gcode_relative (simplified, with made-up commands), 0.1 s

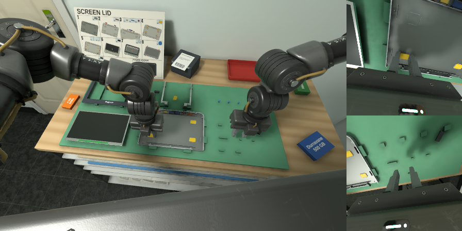R 349 -283 84, 0 0 -100, -23 -97 0, 28. L 415 46 32, 0 0 -100, -23 -97 0, 23. Base. Head -7 58. Camera 119 -9 626, 53 -7 -85, -13 -99 0

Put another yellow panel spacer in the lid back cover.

T2 G91 G1 X0.2 Y0.0 Z-0.3 A0.0 B0.0 C0.0 S18.2
